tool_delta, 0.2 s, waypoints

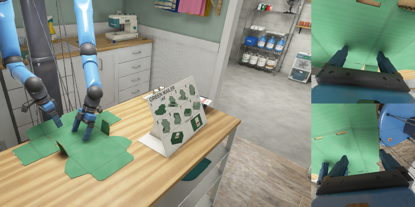R -472 660 943, 25 96 11, -72 11 68, 94. L -330 691 890, -30 89 -35, 75 0 -66, 88. Base. Camera 711, 4 48 88, 100 -8 0

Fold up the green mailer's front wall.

R498478487513498501499 L509495516501501500501 B500500500
